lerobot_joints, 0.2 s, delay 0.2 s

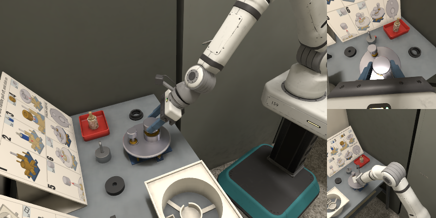R joints 12 35 109 84 -18 116, 675 -196 115, 52 -42 -75, -61 -79 2, 50. Torso joints 498. Base. Camera 975 290 633, -46 -63 -63, -80 60 -3
{"j1.pos": 11.6, "j2.pos": 34.5, "j3.pos": 108.8, "j4.pos": 84.1, "j5.pos": -17.8, "j6.pos": 115.8, "grip.pos": 46, "t1.pos": 498.2, "forward.pos": 0.0, "left.pos": 0.0, "turn_left.pos": 0.0}

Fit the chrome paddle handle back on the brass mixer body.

{"j1.pos": 11.6, "j2.pos": 35.6, "j3.pos": 108.8, "j4.pos": 80.9, "j5.pos": -18.0, "j6.pos": 119.1, "grip.pos": 37, "t1.pos": 498.2, "forward.pos": -0.1, "left.pos": 0.0, "turn_left.pos": 0.0}
